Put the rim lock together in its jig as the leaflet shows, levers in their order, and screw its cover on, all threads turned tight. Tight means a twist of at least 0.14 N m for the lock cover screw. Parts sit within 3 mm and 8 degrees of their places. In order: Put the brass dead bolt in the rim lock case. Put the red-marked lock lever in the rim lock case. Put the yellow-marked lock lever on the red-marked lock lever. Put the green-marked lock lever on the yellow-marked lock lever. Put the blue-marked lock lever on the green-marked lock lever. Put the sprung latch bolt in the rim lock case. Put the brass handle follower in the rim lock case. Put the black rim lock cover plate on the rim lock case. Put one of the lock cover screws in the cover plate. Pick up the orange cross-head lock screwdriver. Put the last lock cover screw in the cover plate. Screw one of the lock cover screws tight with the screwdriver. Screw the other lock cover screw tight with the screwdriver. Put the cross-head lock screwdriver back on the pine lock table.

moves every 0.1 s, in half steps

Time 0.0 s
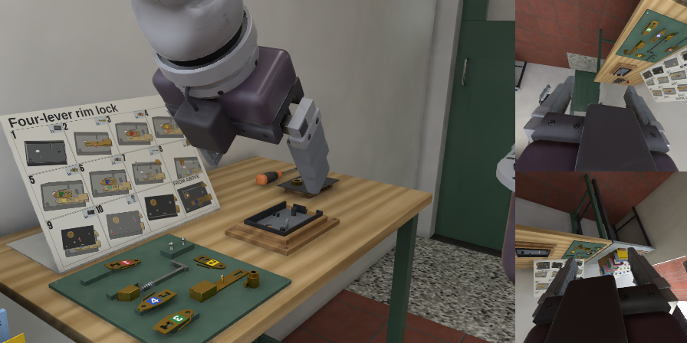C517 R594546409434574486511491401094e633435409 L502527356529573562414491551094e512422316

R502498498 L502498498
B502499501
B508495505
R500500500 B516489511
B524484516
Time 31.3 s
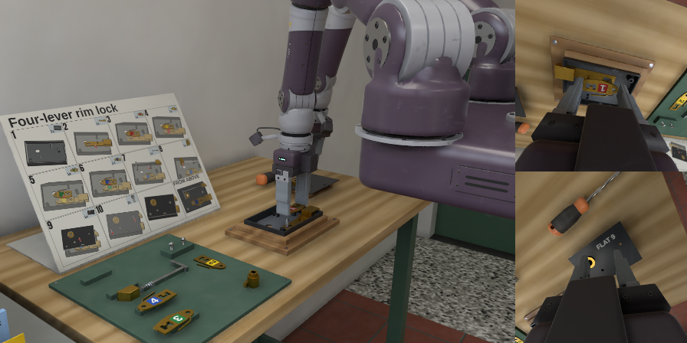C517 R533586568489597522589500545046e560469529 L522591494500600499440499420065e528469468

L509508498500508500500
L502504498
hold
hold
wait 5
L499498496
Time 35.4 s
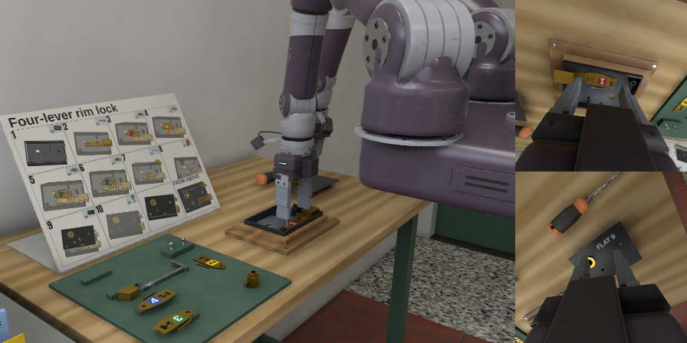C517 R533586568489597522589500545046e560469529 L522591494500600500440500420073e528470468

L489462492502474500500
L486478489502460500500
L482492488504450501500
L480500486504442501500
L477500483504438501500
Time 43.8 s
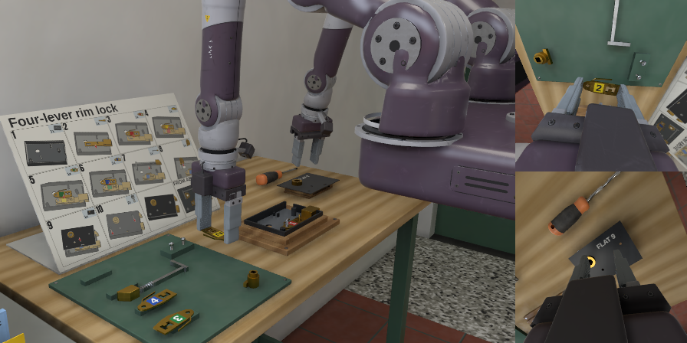C517 R533586568489597522589500545046e560469529 L484589459497600502432497573065e495464446

L537492554505546505500
L544496559505554507500
L547496562505560507500
L551496561503562505500
L556498558501560504500
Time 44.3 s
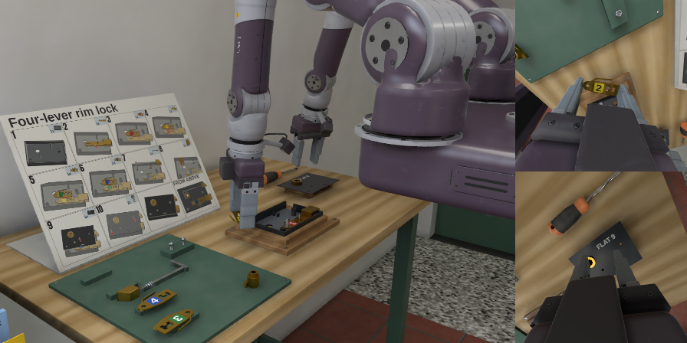C517 R533586568489597522589500545046e560469529 L496588475495600507477492597065e507464455

L559498554500560502500
L560498550498560502500
L562498547496562501500
L563498545494560499500
L560500540492556498500
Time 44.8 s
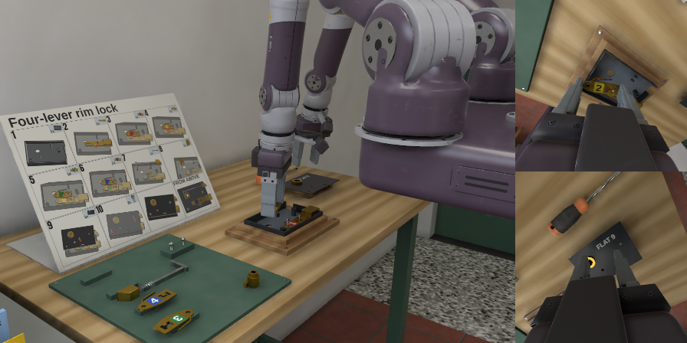C517 R533586568489597522589500545046e560469529 L512588488497600505532496595065e520465463

L554506535493552497500
L544512527494542497500
L535516519496532497500
L524516511498522500500
L515512505498514500500
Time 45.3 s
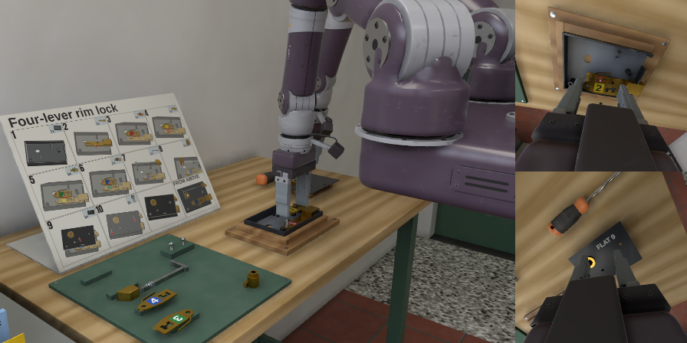C517 R533586568489597522589500545046e560469529 L522592495499600501561500580065e528469469

L506508501
L500504498
hold
hold
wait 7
L500500498
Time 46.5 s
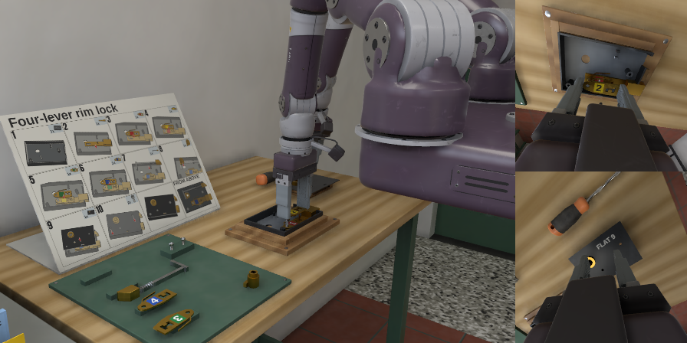C517 R533586568489597522589500545046e560469529 L522593495500600500561500579065e528471469

L500504498
L501508496
L501510496502500498500
L500510498
L500508498
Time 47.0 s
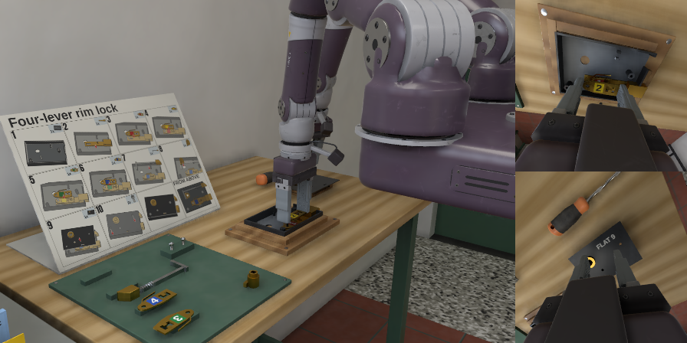C517 R533586568489597522589500545046e560469529 L522595495500600501561499579065e528473470

L500508498
L500510498
L500510498
L500508498
L500506498
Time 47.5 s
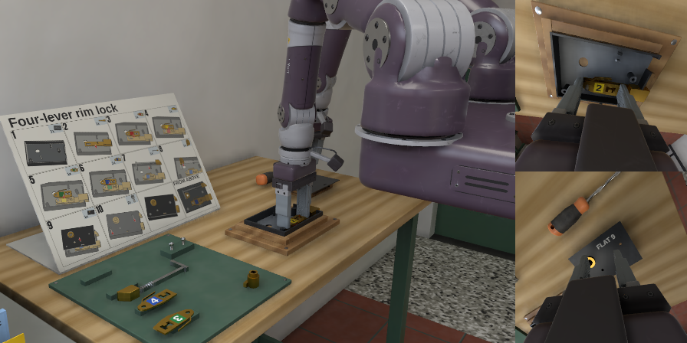C517 R533586568489597522589500545046e560469529 L522598495500600501561499579065e527475471

hold
hold
L500500498500500500510
L500500498500500500506
L500496498
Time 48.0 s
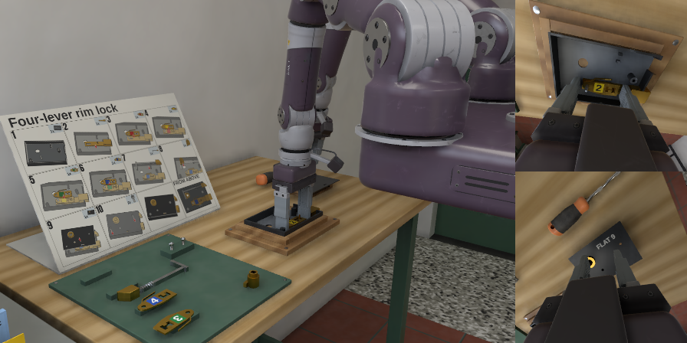C517 R533586568489597522589500545046e560469529 L522599495500600501561499579071e527476471

L501482496
L499468496
L497454495502496500500
L492448490504490501503
L483454482506480503500
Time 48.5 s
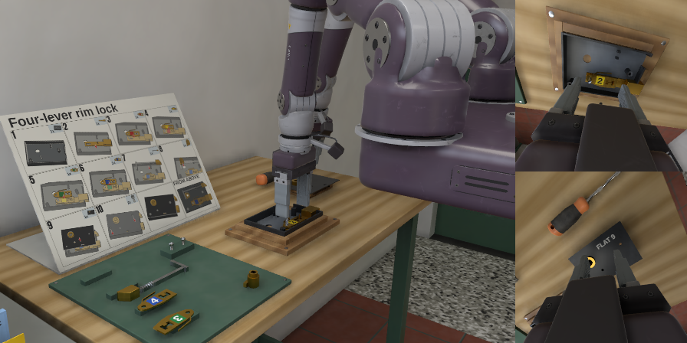C517 R533586568489597522589500545046e560469529 L521590494500600503559498581072e527468468

L474468477507470503500
L465484469512460502500
L459494461516450503500
L457498457516448503500
L459500458516448501500
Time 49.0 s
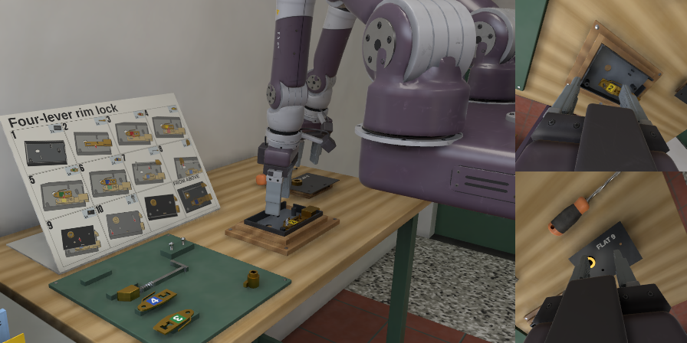C517 R533586568489597522589500545046e560469529 L512586486495599513524489596074e521462462

L458500455518446501500
L455500449518440499500
L454500442518436499500
L454500442516436499500
L456500441515436497500
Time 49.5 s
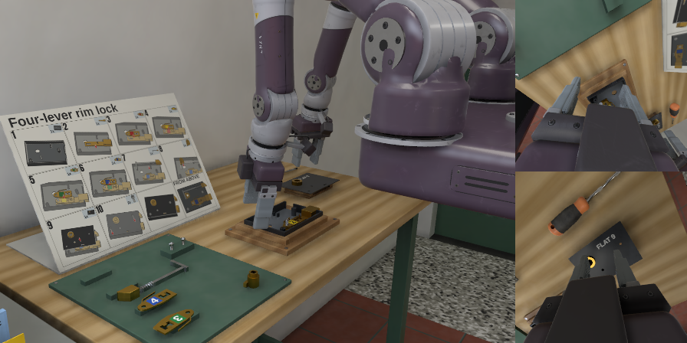C517 R533586568489597522589500545046e560469529 L499586473485596524471473592074e510462455

L459500439515438497500
L459500435513438496500
L461500436513436494500
L466500434512436492500
L466500432510438492500
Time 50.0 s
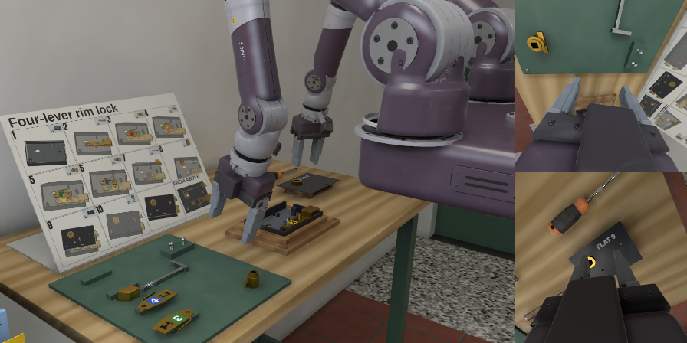C517 R533586568489597522589500545046e560469529 L488587457476594525424466555074e498464446

L469500429506438491500
L469500429506438489500
L471500427507436487500
L472500425505436485500
L474500424503438484500
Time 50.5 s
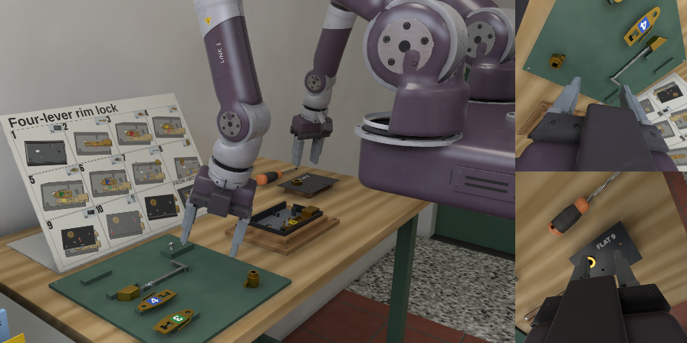C517 R533586568489597522589500545046e560469529 L480587437475596516403475501074e487463431

L476500424503438484500
L478500423503436482500
L479500421502436480500
L483504419500438480500
L484508424499444482500
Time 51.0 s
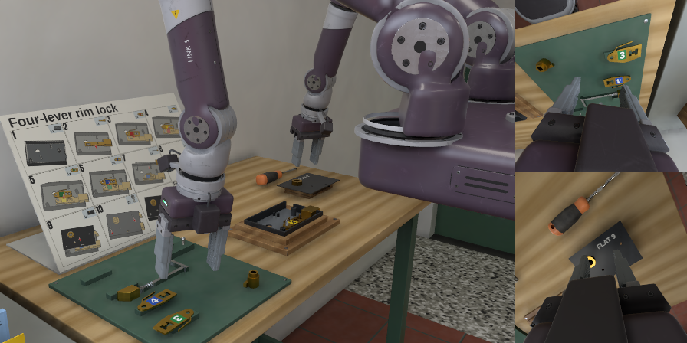C517 R533586568489597522589500545046e560469529 L474588417485599508416492446074e481462412

L488514435499452485500
L492518446498460487500
L493520460500470490500
L497520475499482494500
L498514487498490498500
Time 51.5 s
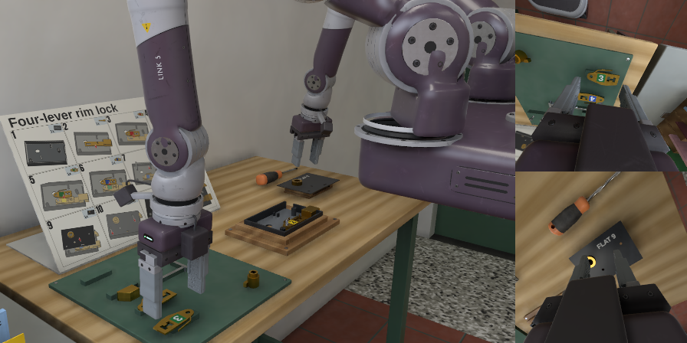C517 R533586568489597522589500545046e560469529 L471593404494600505438500421074e477466400

L501506496
L500502498
hold
hold
L502498500
hold
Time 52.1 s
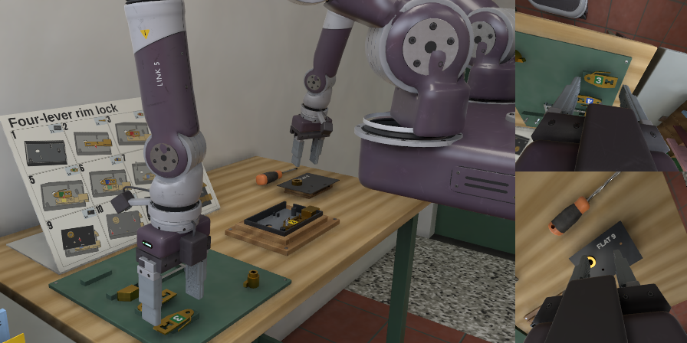C517 R533586568489597522589500545046e560469529 L471594403495600504440500420074e476467400

hold
hold
hold
L504498501
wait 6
L504512499
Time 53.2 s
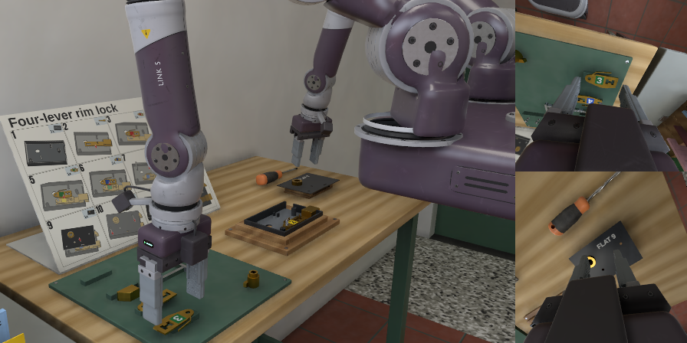C517 R533586568489597522589500545046e560469529 L471594403494600504440500420074e476467400

L504524499502500502500
L504524499
L502516498
L500510498
L502506500
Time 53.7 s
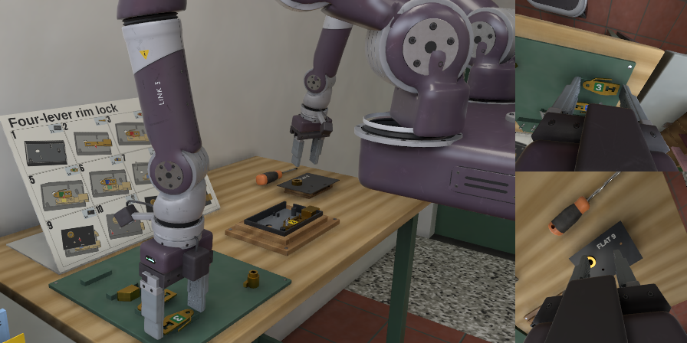C517 R533586568489597522589500545046e560469529 L471600403494600505440500420074e474473399

hold
hold
L502500500500498500460
L502500500500498500460
L502500500500500500460
L502500498500500500490
